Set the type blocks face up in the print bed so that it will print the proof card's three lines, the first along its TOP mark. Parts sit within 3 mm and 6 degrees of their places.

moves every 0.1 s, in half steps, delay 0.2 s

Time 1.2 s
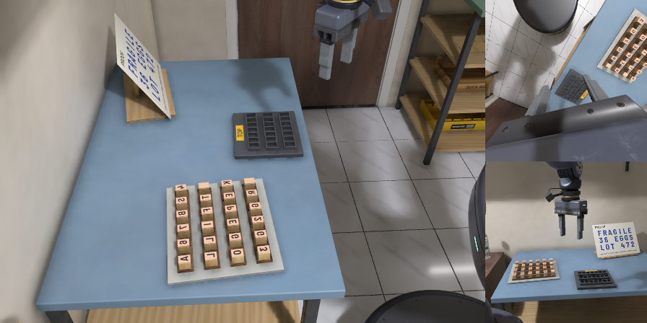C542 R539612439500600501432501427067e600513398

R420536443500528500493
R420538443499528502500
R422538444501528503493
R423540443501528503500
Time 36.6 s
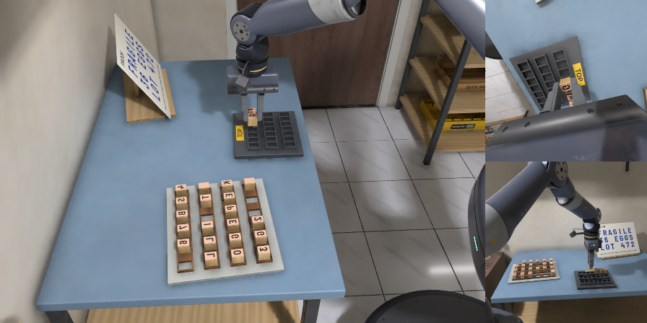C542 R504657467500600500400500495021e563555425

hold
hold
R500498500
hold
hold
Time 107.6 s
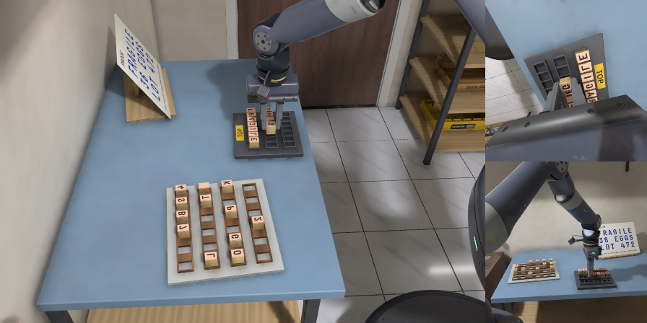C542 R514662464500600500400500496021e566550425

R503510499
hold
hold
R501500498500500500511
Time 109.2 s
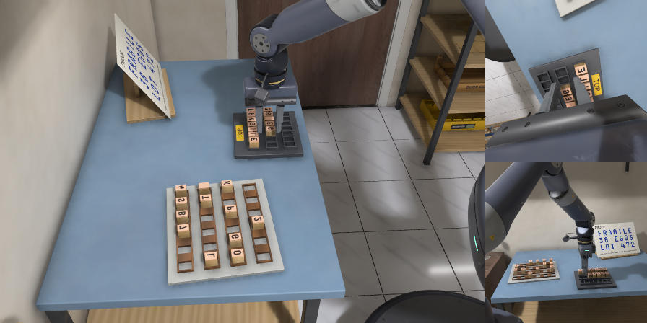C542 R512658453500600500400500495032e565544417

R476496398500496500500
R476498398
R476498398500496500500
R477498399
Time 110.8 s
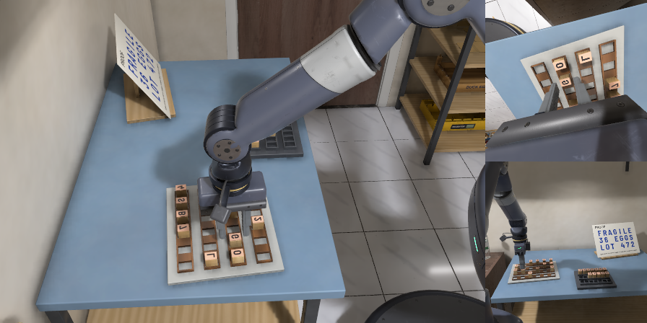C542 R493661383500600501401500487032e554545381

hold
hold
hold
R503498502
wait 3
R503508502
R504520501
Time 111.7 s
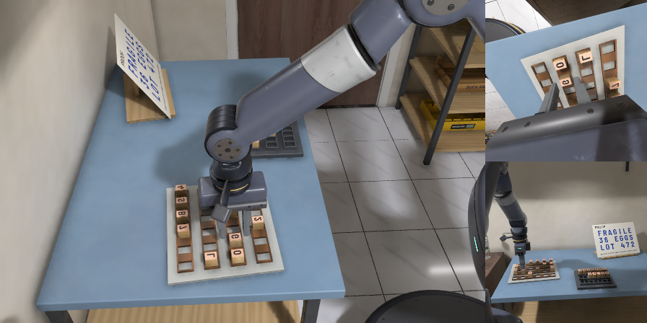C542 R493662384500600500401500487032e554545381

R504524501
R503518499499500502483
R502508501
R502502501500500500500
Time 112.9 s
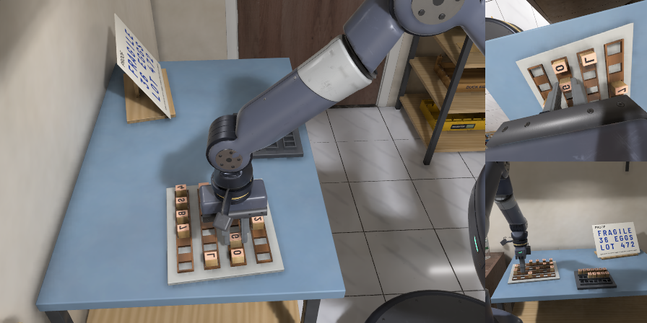C542 R494666384500600500401500487021e552548381

R502464501
R502460504
R507468519
R513478539500502500500
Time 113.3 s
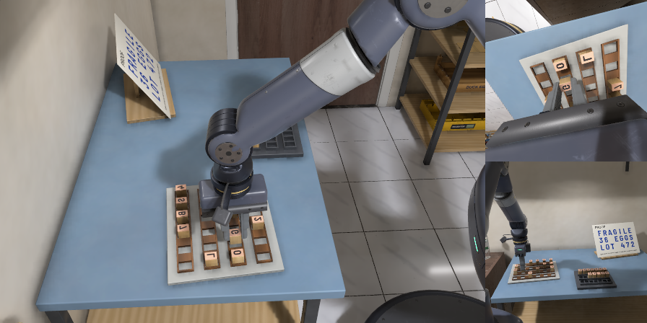C542 R494662384500600500401500487021e554545381

R520484561
R524484577500502500500
R526488588500504500500
R528492592500504500500
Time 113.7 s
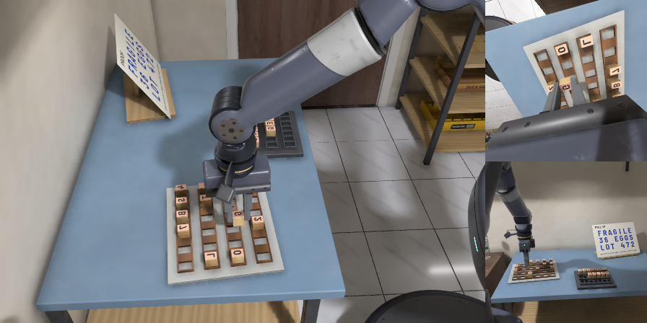C542 R497656394500600500401500488021e558540388

R529496595
R528498597500502500500
R528498597500504500500
R529498595
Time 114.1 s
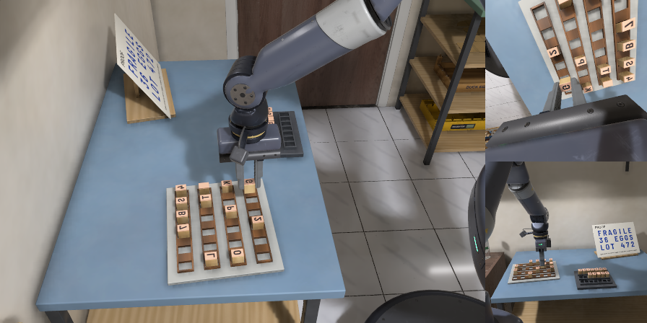C542 R501655411500600500401500490021e561539396

R529498595502504501500
R527500594
R526500596500504500500
R525502593500504500500
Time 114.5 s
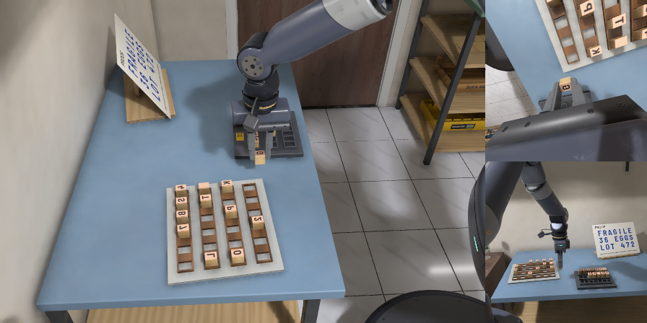C542 R508655435500600500400500493021e565540410

R524506580
R519506562503502499500
R513506542
R508506524
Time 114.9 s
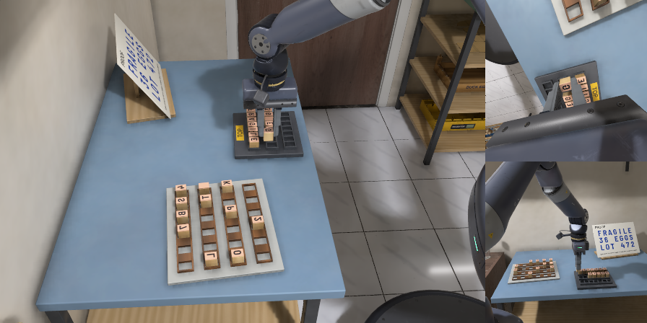C542 R513656453500600499400500495021e567543418

R507504512
hold
hold
hold
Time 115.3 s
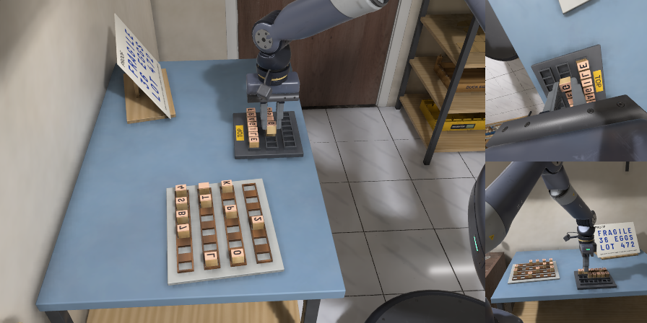C542 R515658459500600500400500496021e567545421

R501498498
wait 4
R501498498
hold
hold
hold
R503508499499502502500
R503518499
R502522501
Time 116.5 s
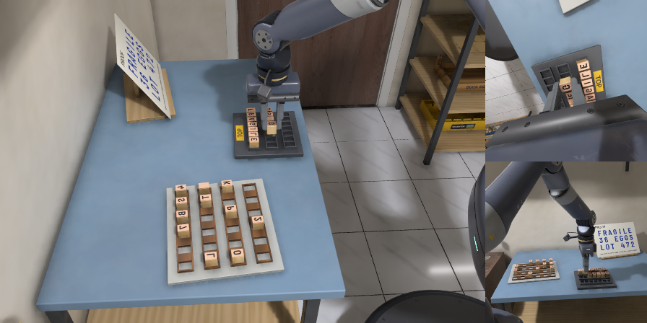C542 R514658459500600501400500496021e567545422

R500518500
R501514498
R503512499
R503512499
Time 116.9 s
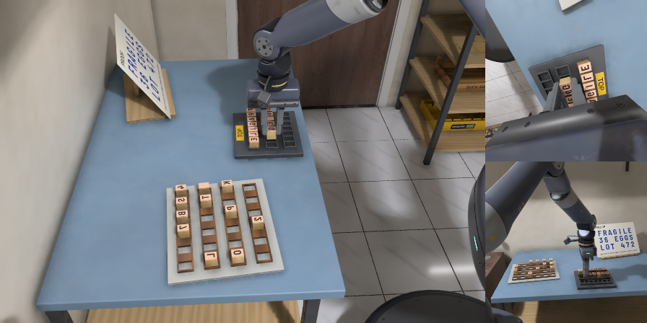C542 R515662459500600500400500497021e566548422

R502510501
hold
hold
R502500501500500500510
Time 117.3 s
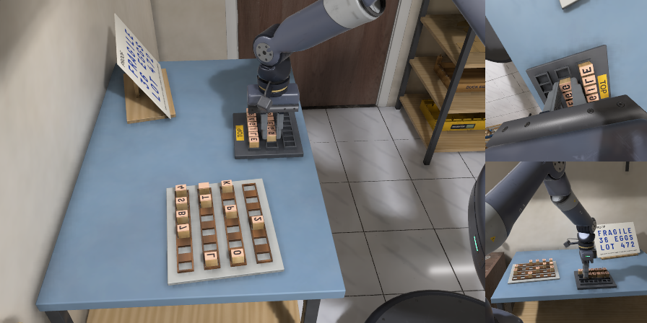C542 R515665459500600500400500497021e565549423

hold
R501500498
R501498498
R501496498
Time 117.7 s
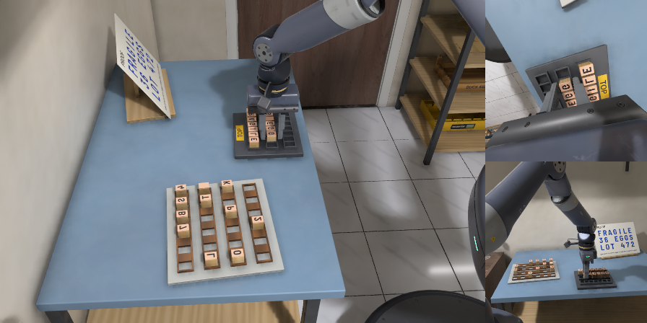C542 R515665459500600500400500497031e565550423

R503482499
R499468497
R488470485
R473480468500498500500
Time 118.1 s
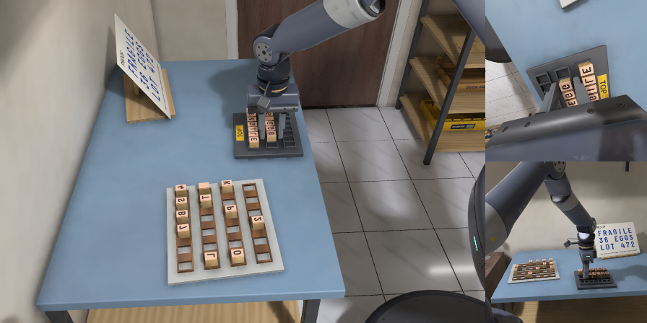C542 R515663459500600500400500496031e566547422

R456482450
R443482437500496500500
R436488430500496500500
R433494427500496500500
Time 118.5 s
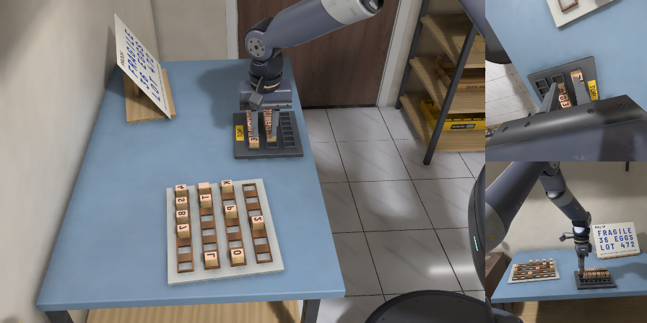C542 R507658451500600500400500495031e563547416

R432498425500496500500
R432498422500496500500
R430498421500496500500
R430500424499496502500
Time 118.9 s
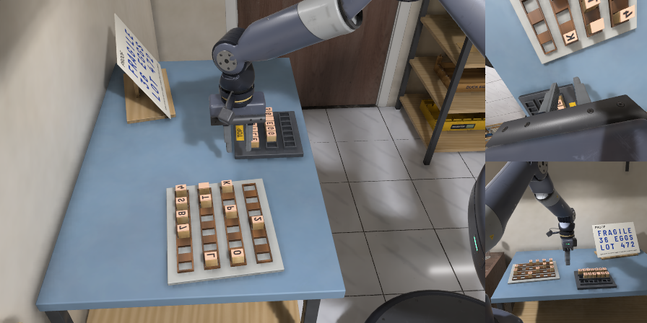C542 R492657435500600500400500492031e555552407

R432504425499496502500
R434506426500496500500
R442510436500496500500
R455514449
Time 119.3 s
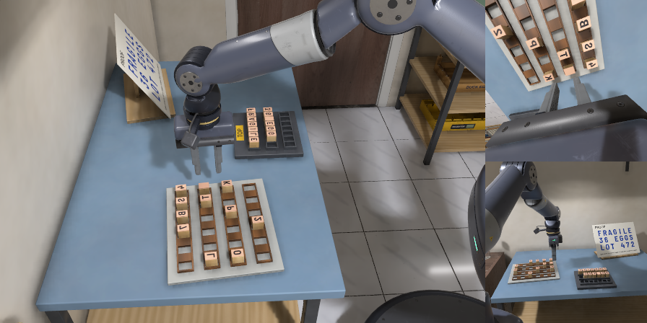C542 R476658418500600500401500489031e547561398

R471514467499498502500
R483512479
R493506493
R498502499
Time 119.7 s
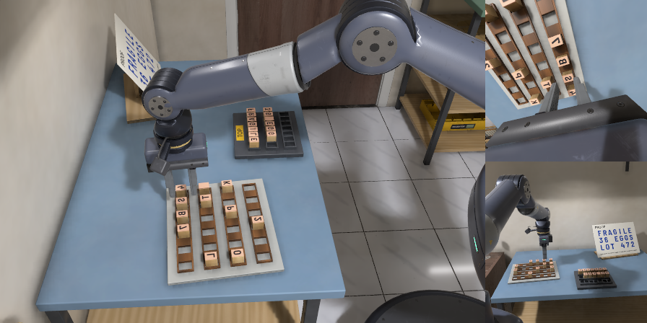C542 R467661408501600500401501487031e543570393

R502498501
hold
hold
hold
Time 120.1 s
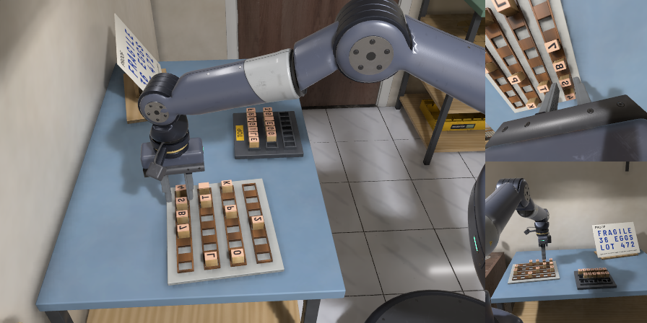C542 R466661407500600500401500487031e543571393

R503510502
R503522502
R504524501
R503516499500500500484
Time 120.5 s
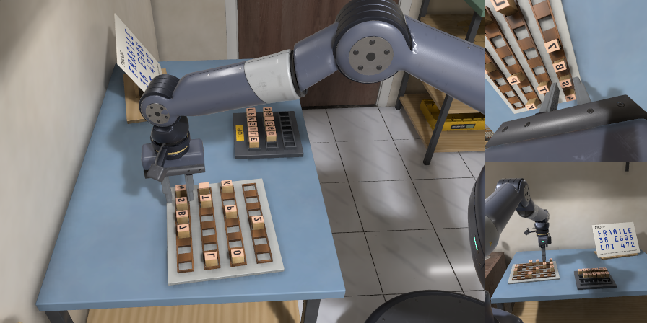C542 R466663407500600500401500487031e543571393

R502508501
hold
hold
hold
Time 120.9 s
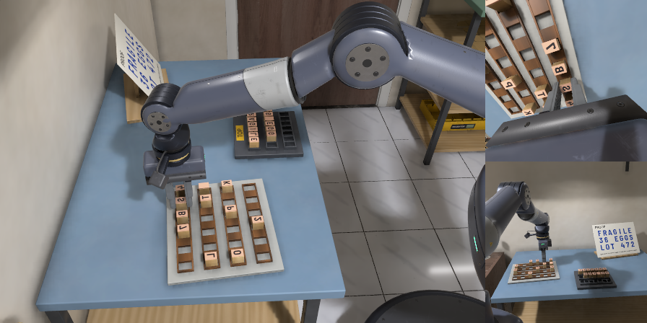C542 R466667407500600500401500487021e542574393

R503488499
R503474499500500500490
R502464501
R505460503
R517468514
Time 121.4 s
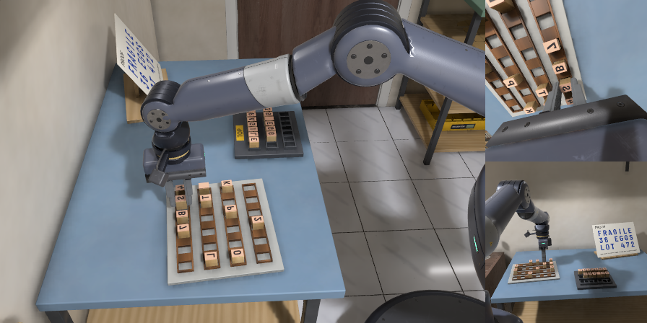C542 R466663407500600500401500487021e543571393

R530478527
R545484544500502500500
R560484558500504500500
R569486566500504500500
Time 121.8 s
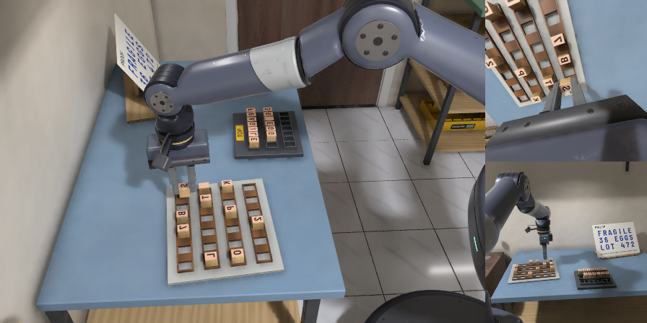C542 R469658410500600500401500487021e545565395

R572492569500504500500
R572496569500504500500
R572498569500504500500
R574498570501504498500
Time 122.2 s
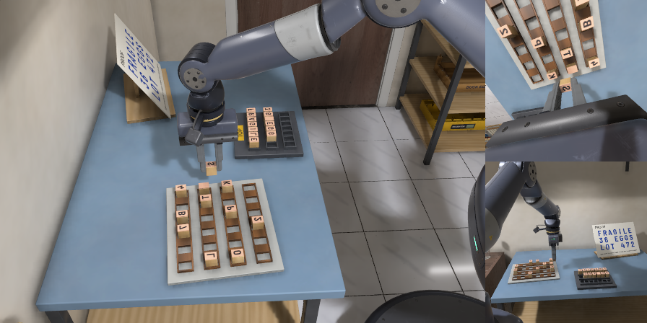C542 R483655424500600500401500490021e553553402

R573498567501504498500
R572500569500504500500
R571500568500504500500
R561504557500504500500
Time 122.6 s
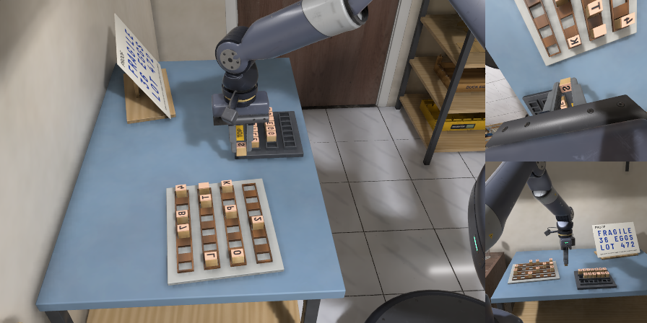C542 R501656440500600500400500493021e562545412

R550506544
R535506530501502498500
R521506519
hold
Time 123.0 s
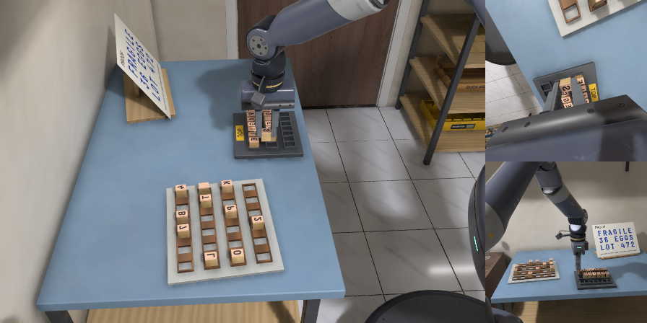C542 R512657451500600500400500495021e567543417

R503500502
hold
hold
hold
R501508498
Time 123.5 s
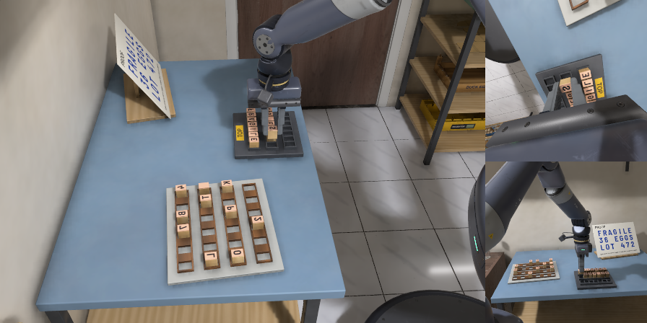C542 R515658454501600500400501496021e567543419

R502518497
R501522498
R502518501
R503516499
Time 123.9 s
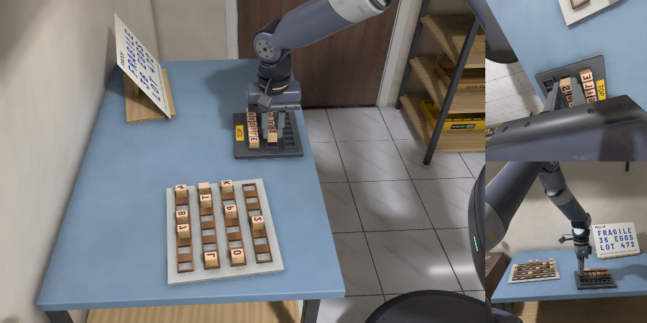C542 R515660454501600500400501496021e567544419

R503512499
R501510498
R500508500
R502506501
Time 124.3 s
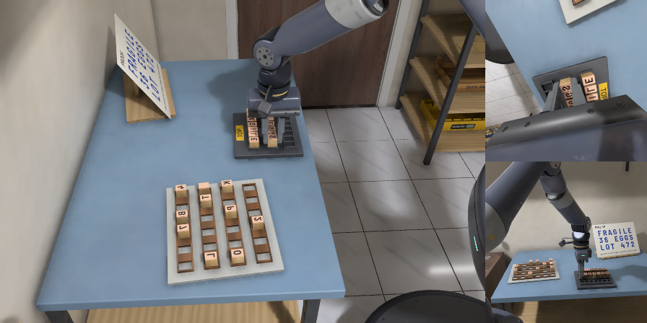C542 R515664454501600500400501496021e565547420

R503502499
hold
hold
R501498498499500502510
hold
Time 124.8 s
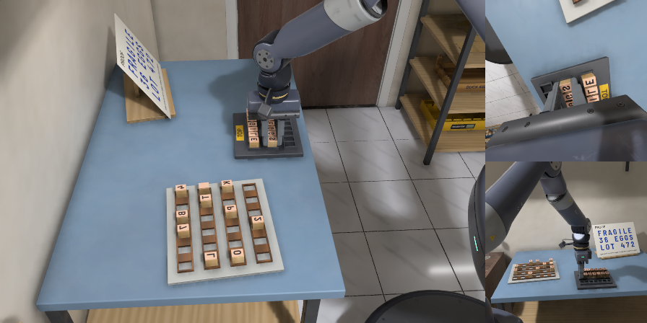C542 R515665454500600500400500496021e565548420

R502498501500500500500
hold
R503496499
R503482499
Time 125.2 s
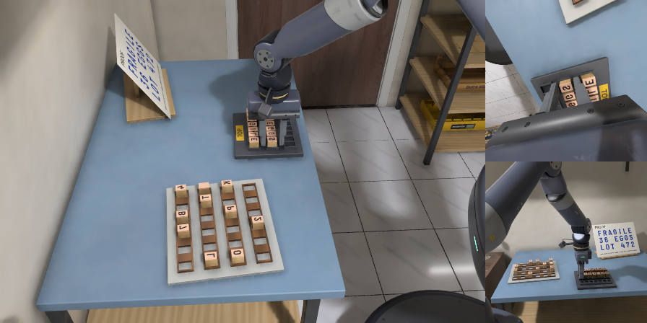C542 R515665454500600500400500496031e565548420

R499468497
R495470482
R488478464500498500500
R479482444
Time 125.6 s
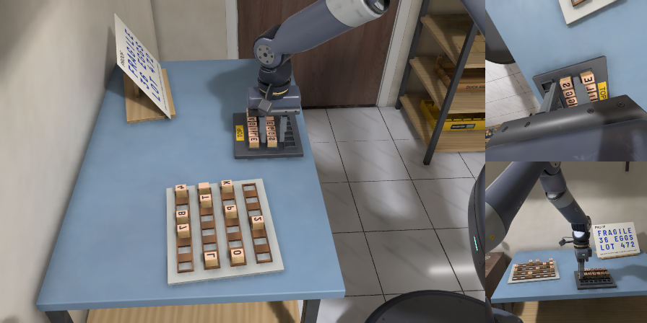C542 R514661453500600500400500496031e566545419

R473484428500498500500
R469488415500498500500
R467492412500498500500
R466496409500496500500
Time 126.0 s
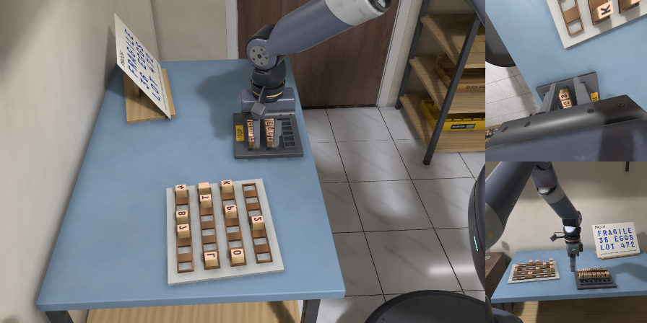C542 R510658442500600500400500495031e565542413

R467498412
R468498410499498502500
R467500412499498502500
R467500412500496500500
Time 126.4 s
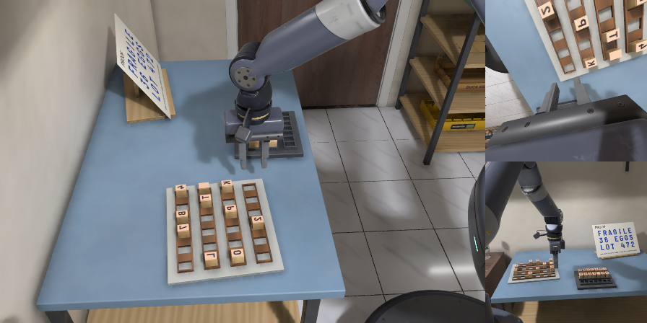C542 R501657420500600500400500492031e560541399

R466498409
R467498412500496500500
R467500412
R467502412499498502500
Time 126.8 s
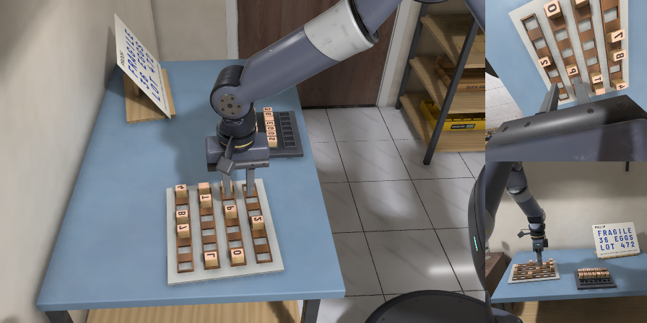C542 R493657400500600501400500490031e556544388

R468504414499498502500
R474510426
R479512441499498502500
R487514461
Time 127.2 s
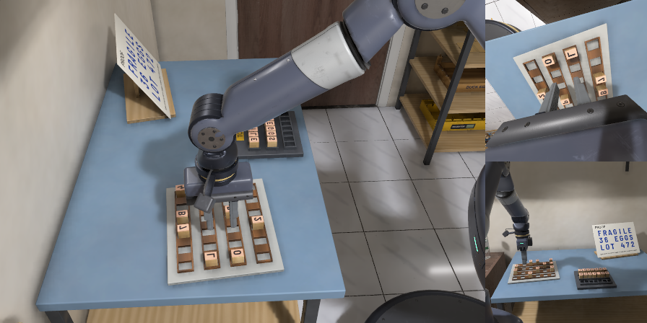C542 R487658383500600501401500488031e553547381

R494512477498498499500
R498506492
hold
R502498501
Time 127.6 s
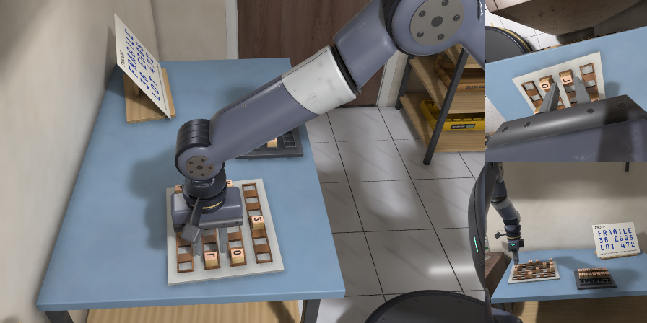C542 R483661373501600500401501487031e550552375

hold
hold
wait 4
R503508502
R503520502
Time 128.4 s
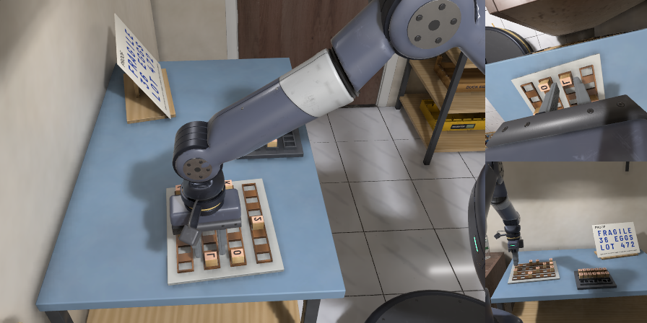C542 R483661373501600500401501487031e550552375

R503522502
R503516502502500501484
R502508501
R503504499
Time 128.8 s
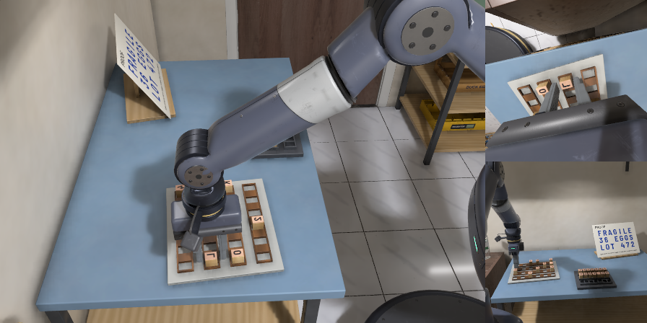C542 R483666373500600500401500487028e549554375

hold
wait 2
R503500499498500499490
hold
hold
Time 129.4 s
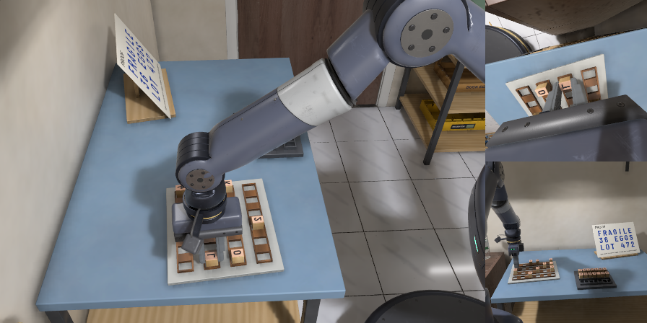C542 R483666373500600501401500487021e548554375

R503490499
R503476499
R502464501
R504460505
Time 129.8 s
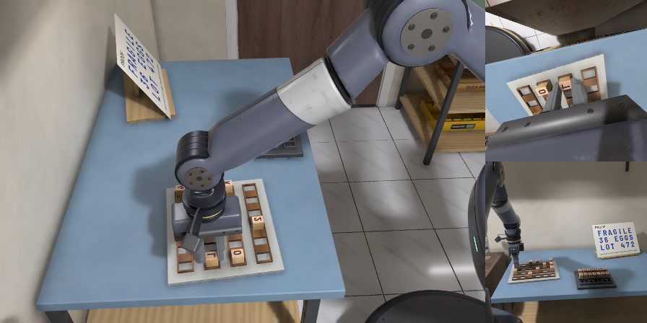C542 R483664373501600500401501487021e549553375

R510468521
R516476541
R525482564
R531482580500502500500
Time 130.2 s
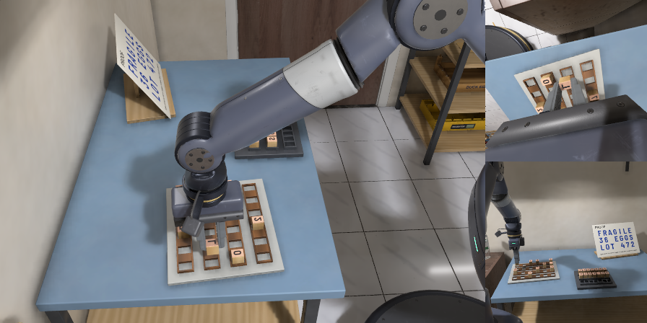C542 R485658378501600500401501487021e552548378

R535486592
R538492599500502500500
R538496599502504501500
R537498601
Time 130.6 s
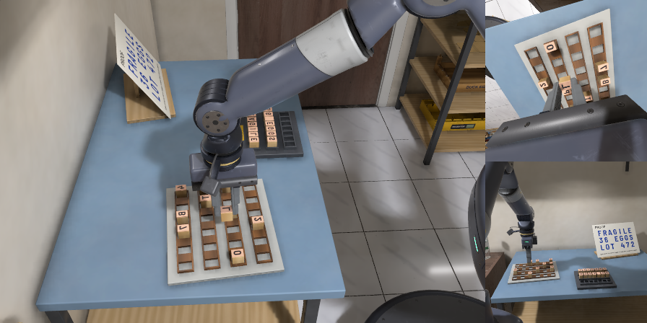C542 R491655394501600500401500488021e555544385

R540498600500502500500
R540498600
R538498599500502500500
R538498599500504500500
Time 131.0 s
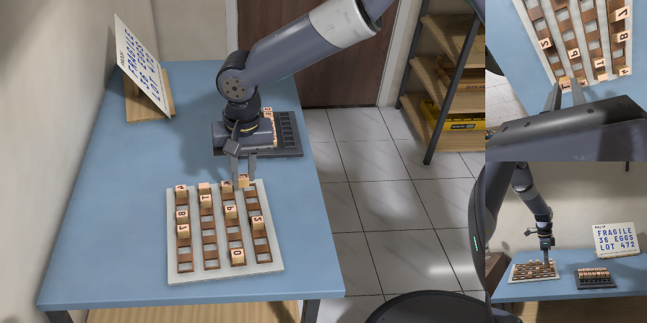C542 R500655419500600500400500490021e560541400

R538498599
R537500601
R536500598502502501500
R538498599502504501500
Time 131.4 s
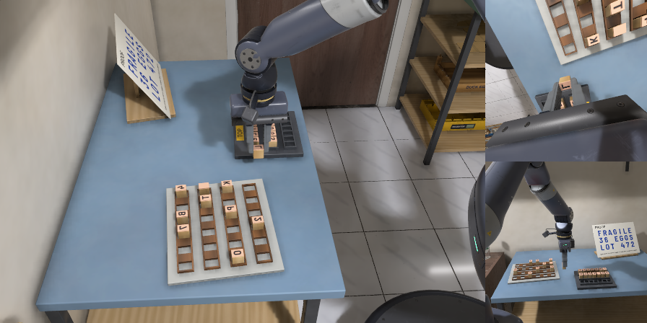C542 R508655441500600499400500492021e565542412

R538498599
R536500598501502498500
R536500598501502498500
R538502596500502500500
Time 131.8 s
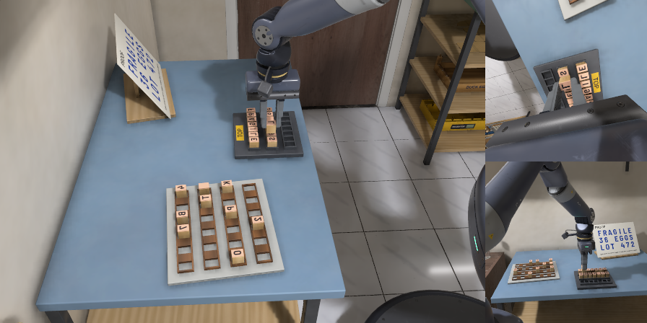C542 R515655460500600500400500494021e568543420

R534504584
R524506566502502501500
R517506544
R512506525
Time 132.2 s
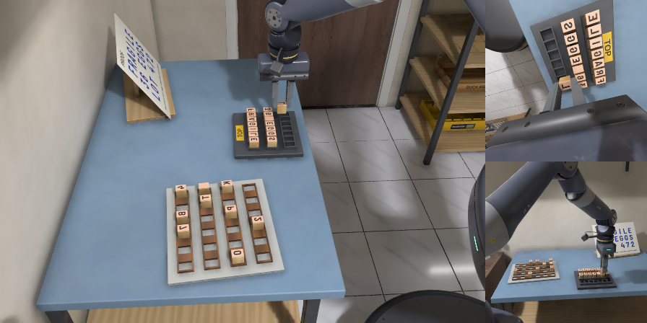C542 R522656479500600500400500495021e572549431

R507504512
hold
hold
hold
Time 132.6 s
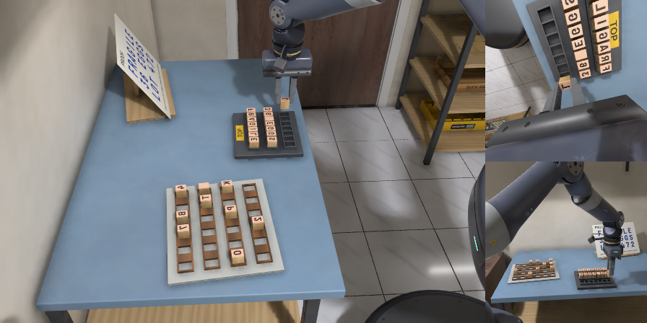C542 R524657485500600500400500496021e573552435

hold
hold
hold
R501498496
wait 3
R502508501
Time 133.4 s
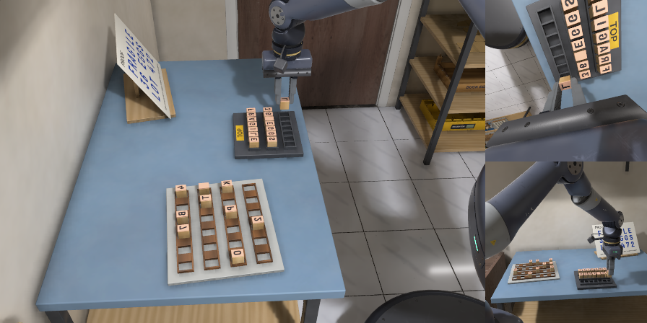C542 R524657484500600500400500496021e573551434

R502518504
R502520501
R503518499
R501516498
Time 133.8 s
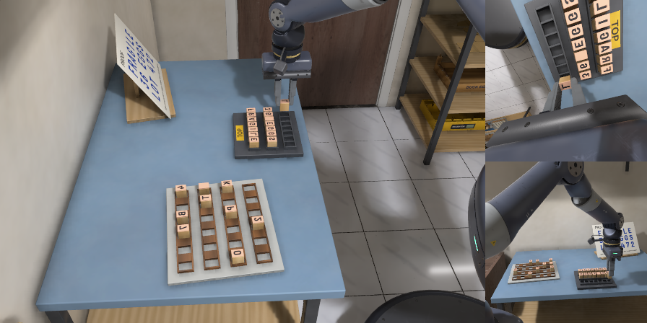C542 R524660485500600500400500496021e572554435

R503514499
R501510498
R501512498
hold
